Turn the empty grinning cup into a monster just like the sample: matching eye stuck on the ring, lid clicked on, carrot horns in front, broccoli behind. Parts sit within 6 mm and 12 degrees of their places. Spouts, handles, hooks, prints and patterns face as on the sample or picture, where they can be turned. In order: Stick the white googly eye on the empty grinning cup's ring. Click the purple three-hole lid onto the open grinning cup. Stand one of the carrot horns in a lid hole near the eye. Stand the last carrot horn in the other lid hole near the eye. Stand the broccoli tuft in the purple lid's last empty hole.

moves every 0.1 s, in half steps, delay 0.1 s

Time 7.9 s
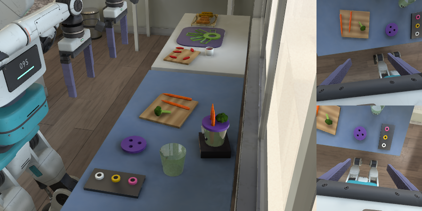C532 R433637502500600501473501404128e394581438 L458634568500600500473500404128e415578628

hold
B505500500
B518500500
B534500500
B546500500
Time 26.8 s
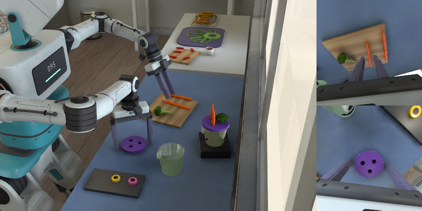C532 R469711515500600500403500475120e442630446 L510699586535591476557500582032e429632651

hold
R500500500500500500460
R500500500500500500460
R500500500500500500460
hold
R500500500500500500460
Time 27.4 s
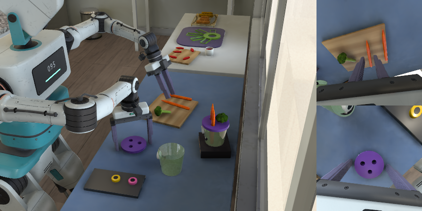C532 R469712515500600500403500475117e442630446 L510699586535591476557500582032e429632651

R500500500500500500460
R500500500500500500490
R500500500500500500490
R500500500500500500490
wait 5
R500492500
R500484500
R504474498500496500500
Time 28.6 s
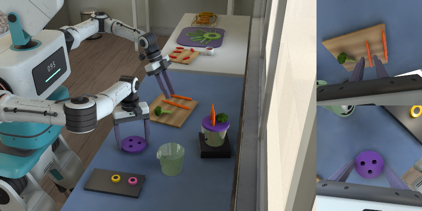C532 R469711515500600500403500475098e442630446 L510699586535591476557500582032e429632651

R508468496500490500500
R516466492500480500500
R522468490498472500500
R526470489500468500500
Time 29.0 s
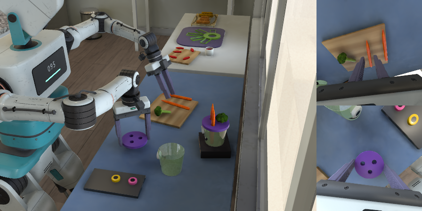C532 R471705514500600500406500467098e442626445 L510699586535591476557500582032e429632651

R528474487500464500500
R528476485500462500500
R528476487498462500500
R530474485498462500500
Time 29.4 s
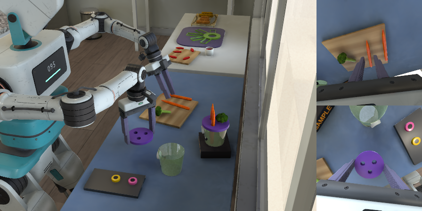C532 R477699511500600501418500443098e441624445 L510699586535591476557500582032e429632651

R530474485500462500500
R528476485500464500500
R528476485500464500500
R530476487500462500500
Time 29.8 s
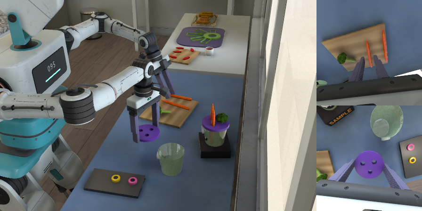C532 R483693508500600500437500422098e441622446 L510699586535591476557500582032e429632651

R530476487498462500500
R528474487498462500500
R528474485500462498500
R528478485500462498500
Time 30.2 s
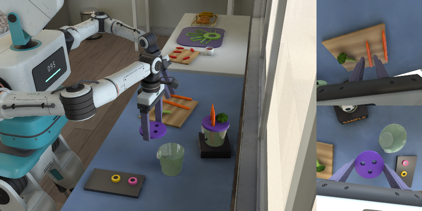C532 R490688505499600500462500407098e442620448 L510699587535591476557500582032e429632651

R526482485500462500500
R520488488498462500500
R516494486498462500500
R510502484500462500500
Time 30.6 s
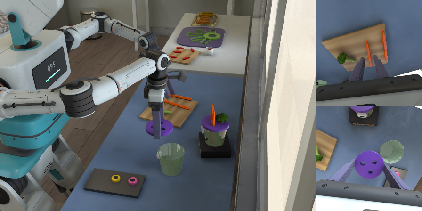C532 R495684502500600500490500400098e442619449 L510699587535591476557500582032e429632651

R508506484500464500500
R506508484500464500500
R506508484500464500500
R508510482500468500500
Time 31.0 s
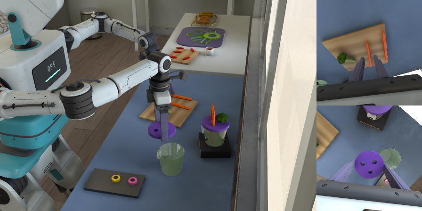C532 R497685498500600500519500402098e442620448 L510699586535591476557500582032e429632651

R508510480500474500500
R508510478500484500500
R510508478500492500500
R508506482
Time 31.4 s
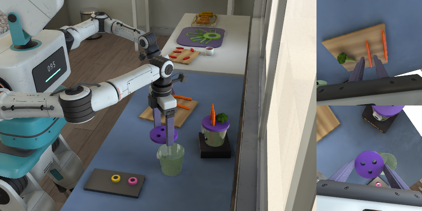C532 R498687494500600500538500407098e441621445 L510699586535591476557500582032e429632651

R504504490
R502502496
R502500498
hold
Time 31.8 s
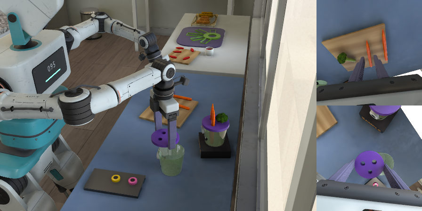C532 R500688492500600500539500408098e441622444 L510699586535591476557500582032e429632651

R500500500
R500500500
R502500496
R504500488
R508502478
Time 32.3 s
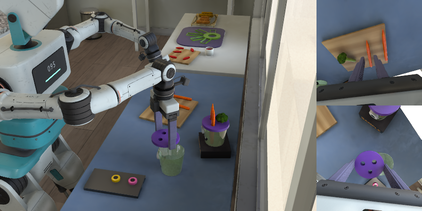C532 R500688491500600500539500408098e441622444 L510699587535591476557500582032e429632651

R513504470500498500500
R515506464
R515508464
R511508472
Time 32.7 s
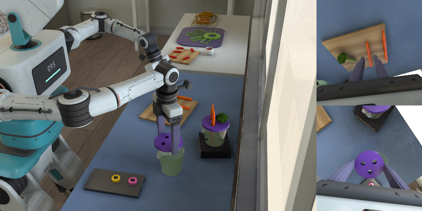C532 R502689485500600500540500408098e441622442 L510699586535591476557500582032e429632651

R508510480
R504512490498500500500
R502516498
R500518502
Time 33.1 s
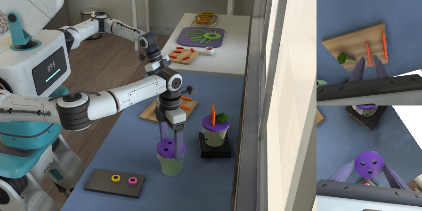C532 R504691480500600500540500408098e440624441 L510699586535591476557500582032e429632651

R500518500
R500518500
R500522500
R500526500
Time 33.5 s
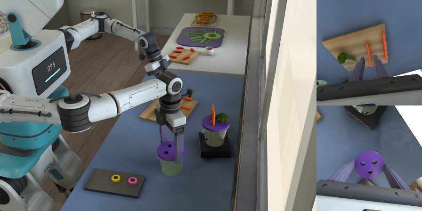C532 R504694480500600500540500408098e440625441 L509698586535591476557500582032e429631651

R500532498
R500534498
R500536498
hold
hold
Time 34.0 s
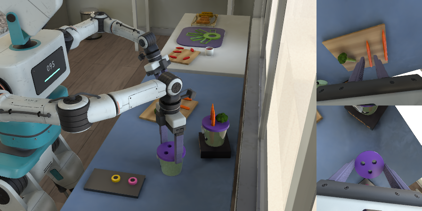C532 R504694480500600501540501408098e440626441 L509698587535590476557500582032e429631651

R500532498
R500528498
R500518498
R500510498
R500504498
R500502498498500500518
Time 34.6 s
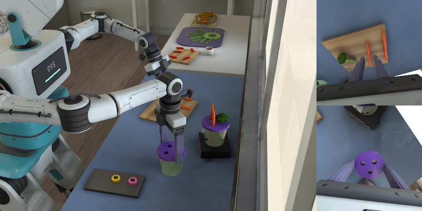C532 R504694481500600501540501408098e440625441 L509699587535591476557500582032e429632651

hold
hold
hold
R500500500
hold
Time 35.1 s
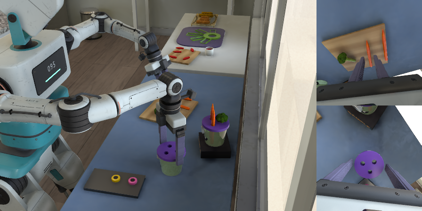C532 R504694480500600500540500408116e440625441 L510698586535591476557500582032e429632651

hold
hold
R500496500 L500506500
R500490500 L498514500
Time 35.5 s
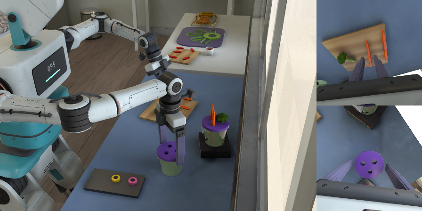C532 R504694480500600500540500408116e440625441 L510699586535591476557500582032e429632651

R500482500 L498524502
R500476500 L498530502
R500472500 L498530502
R500474500 L498528500
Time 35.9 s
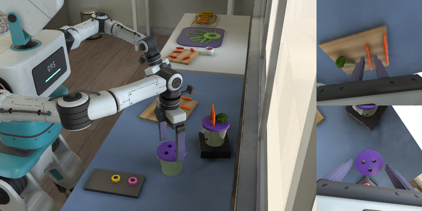C532 R504689480500600500540500408116e440623441 L509704587535591476557500582032e429632651

R500482500 L498518500
R500488500 L500510500
hold
hold
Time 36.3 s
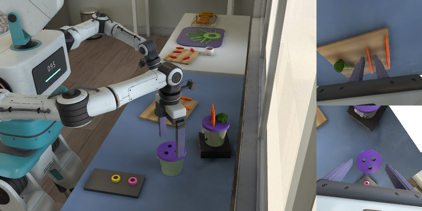C532 R504686480500600500540500408116e440621441 L509707587535591476557500582032e429633651

L500500500500500500477
hold
hold
hold
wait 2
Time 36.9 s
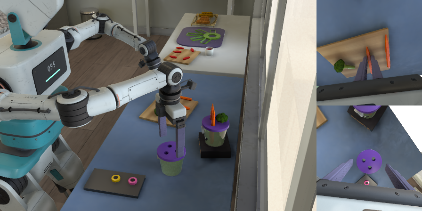C532 R504686480500600500540500408116e440621441 L509707587535591476557500582013e429633651

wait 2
R492494494 L500494500500500500496
R482486488 L500486498500500502500
R468476479 L498474492500498504500
R451466469 L498466484498494508500
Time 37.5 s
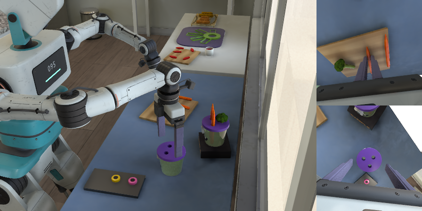C532 R502684479500600500540500408116e439620439 L509706587534591476557500582012e429633651

R437456459 L495462470494488514500
R429452453 L495464458492482520500
R427452451 L495468450492480524500
R425454452 L493470444491478526500e553512467
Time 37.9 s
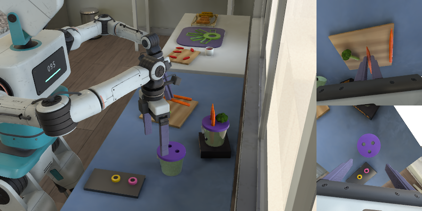C532 R490675471501600500540499408116e432616424 L508698581527593475549509587012e434634648

R423460450 L491472442491476526500e553504465
R421466448e441486439 L491472442491476526500
R419472448e435486441 L493472442491476526500
R419474450 L493470442491476526500
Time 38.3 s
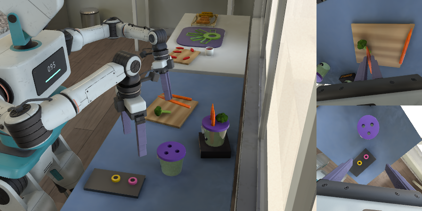C532 R473667460501600500540499408116e419612409 L506692568513595472530523593012e446636641

R427480453 L493470440491476526500
R439484459 L493470440491478528500
R455488471 L493470442489478528500
R472492483 L493470442489476526500
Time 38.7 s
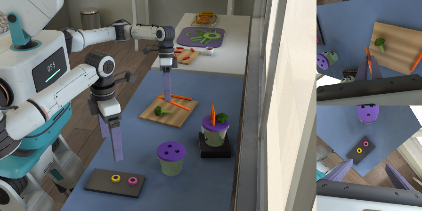C532 R458662450501600500540499408116e405612398 L505685555498594466507534594012e455637631

R488496492 L493468440491476526500
L495468440491476526500
L495470440491476526500
L495470440491476526500
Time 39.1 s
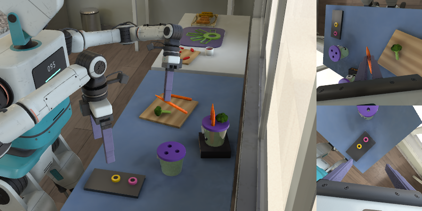C532 R454661447500600500540500408116e402612396 L503678542486590458482539590012e462637623

L495472438489476526500
L495476436489476526500
L495480434489476526500
L495482434491476526500
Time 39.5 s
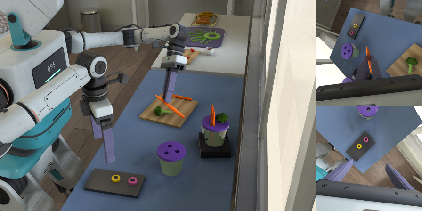C532 R454661447500600500540500408116e402612396 L502672529477582448458540582012e467638615

L495484432491476528500e513506468
L495484432489476528500e511504472
L497484434489476526500
L499484434489476526500
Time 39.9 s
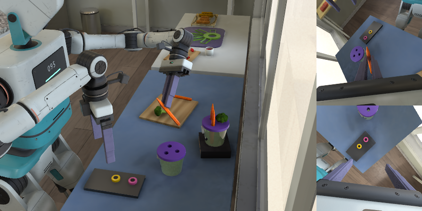C532 R454661447500600500540500408116e402612397 L501668514471572437436534569012e470640608

L499482432489476526500
L497482432491476526500
L497482434491476526500
L499482434489476526500
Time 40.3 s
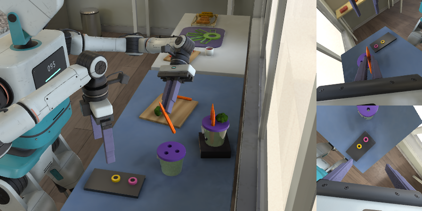C532 R454661447500600500540500408116e402612396 L500665499469561427419524554012e471643601

L499482434489476528500e504510480
L501484436491476528500
L501490444492478522500
L499498454492482518500
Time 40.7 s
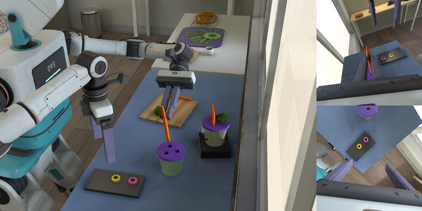C532 R454661447500600500540500408116e402612396 L500661484472549417407509537012e472645596

L499508470494488512500
L500516484496494506500
L500516492498498502500
L500512498
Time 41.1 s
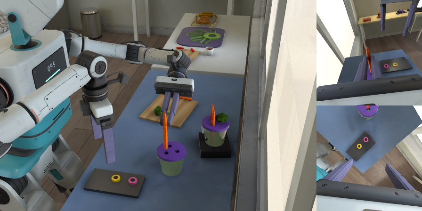C532 R454661447500600500540500408116e402612396 L500662477476543413404500527012e472649594

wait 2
L500500500
hold
L500500500500500502500
hold
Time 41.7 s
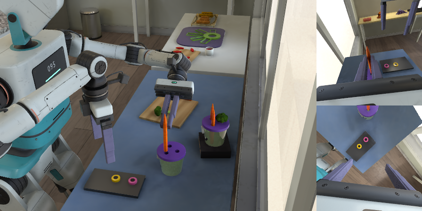C532 R454661447500600500540500408116e402612396 L500664477476543413404500527012e471650594

L500502500
L500506498
L502508498
L502512500
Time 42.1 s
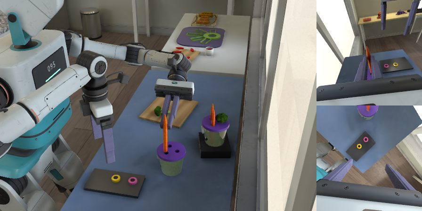C532 R454661447500600500540500408116e402612396 L500664477475542413404499527012e471650594

L502518500
L502528500
L500538500
L500548500500498500500
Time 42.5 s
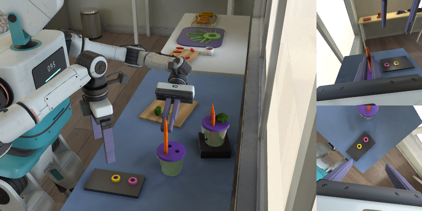C532 R454661447500600500540500408116e402612396 L500668477475542413404500527012e471652593

L500554500e492518504
L498554500
L500550500
L500540500
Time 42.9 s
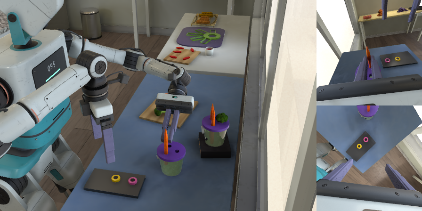C532 R454661447500600500540500408116e402612396 L500679477476542413404499526012e469657594

L500530500
L500516500
L500508500
hold
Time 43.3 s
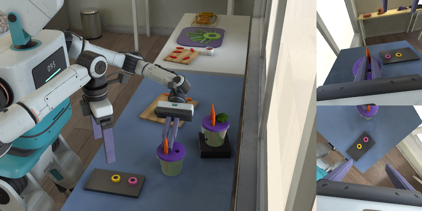C532 R454661447500600500540500408116e402612396 L500686477476542413404500526012e468660593

hold
hold
L500500500500500500514
hold
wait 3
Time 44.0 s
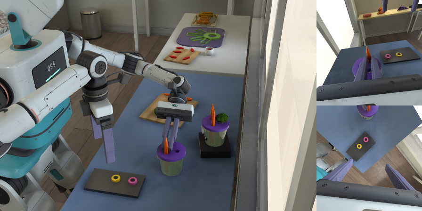C532 R454661447500600500540500408116e402612396 L500687477476543413404500526018e468660593

hold
hold
hold
L500496504
L502490512
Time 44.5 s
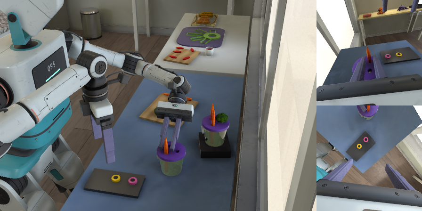C532 R454661447500600500540500408116e402612396 L500687477476543413404500526026e468660593

L506484524502498500500
L509480538504496500506
L509482556506488502500
L510488574508482504500
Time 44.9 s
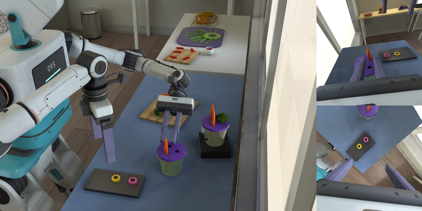C532 R454661447500600500540500408116e402612396 L502683483478544413403499524028e468658597

L510496588512476506500e476472589
L512502594516472508500e470464593
L510504598516470508500e464464587
L510506600516470508500e458462583
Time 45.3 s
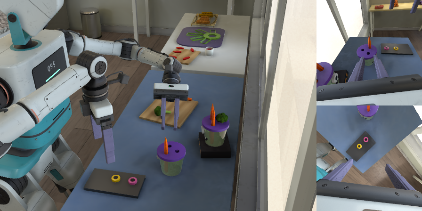C532 R454661447500600500540500408116e402612396 L504683503493552415400493503032e462653616

L510506600516470508500
L510506600516470508500
L510506600516468508500
L508506600518468510500
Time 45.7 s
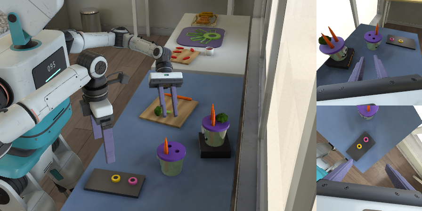C532 R454661447500600500540500408116e402612396 L506684525510562422403489479032e452645633

L508506602518470510500
L508508602516470508500
L508508602516470508500
L508508602518470508500
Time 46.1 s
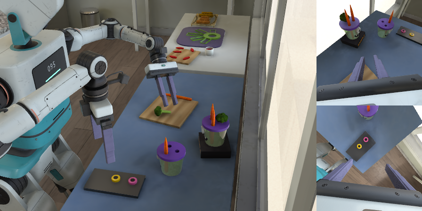C532 R454661447500600500540500408116e402612396 L508685547523572435412487454032e441638644

L508506604518468508500
L508506604516468508500
L508508604516470508500
L506508604516470508500
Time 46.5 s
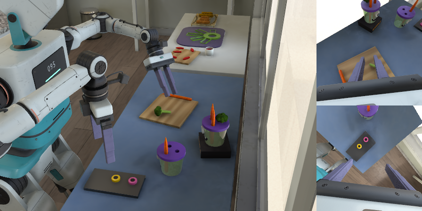C532 R454661447500600500540500408116e402612396 L510686570532581451426490433032e431632650

L506508604518468508500
L504508604518468508500
L504512596516472506500
L504516582514476506500
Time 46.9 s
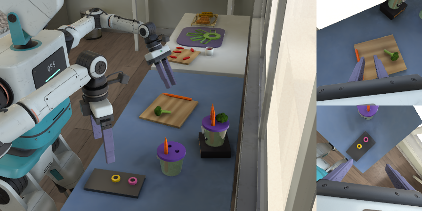C532 R454661447500600500540500408116e402612396 L511688593537588471444496417032e423628653

L503524560510482506500
L503530538506488502500
L500536518504494500500
L500534506
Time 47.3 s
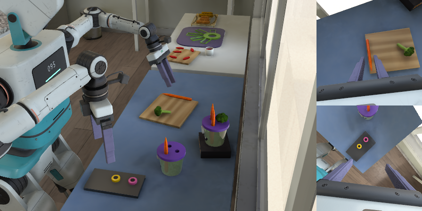C532 R454661447500600500540500408116e402612396 L511694605538591481455500411032e421626654

L500526500
L500516500
L500506498
hold
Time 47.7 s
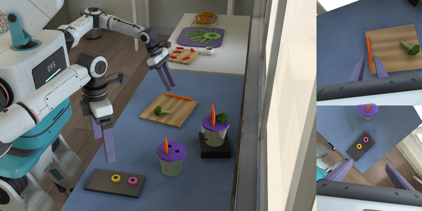C532 R454661447500600500540500408116e402612396 L511699605538591481455500411032e421627654

hold
hold
L500506500
L500514500
L500522498
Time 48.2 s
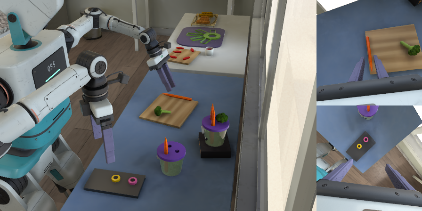C532 R454661447500600500540500408116e402612396 L511700605538591481455500411032e421627654

L500528498
L500530498
L498526498
L498518500
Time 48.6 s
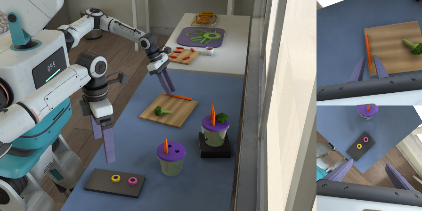C532 R454661447500600500540500408116e402612396 L511706604538591481455500411032e422628653

L500510500
hold
hold
L500500500500500500476
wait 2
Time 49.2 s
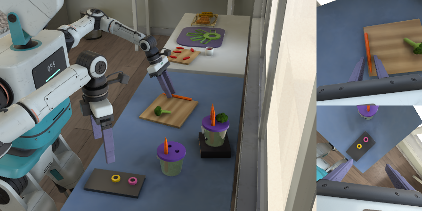C532 R454661447500600500540500408116e402612396 L511708604538591481455500411032e422628653

hold
hold
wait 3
L500492500
L500484500
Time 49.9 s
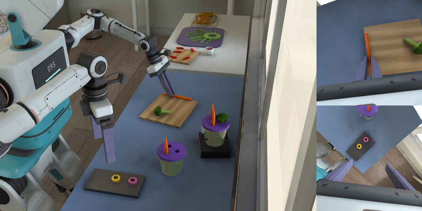C532 R454661447500600500540500408116e402612396 L511708604538591481455500411012e422628653

L502474494502502500500
L502470486506508498500
L504470476514514496500
L505468466518518494500
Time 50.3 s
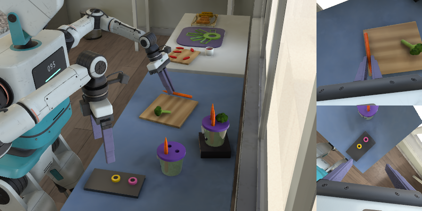C532 R454661447500600500540500408116e402612396 L511703603538591482453502412012e423628653

L505472458522522492500
L507476456524526490500
L507478454524526490500e542512483
L507478452524526492500
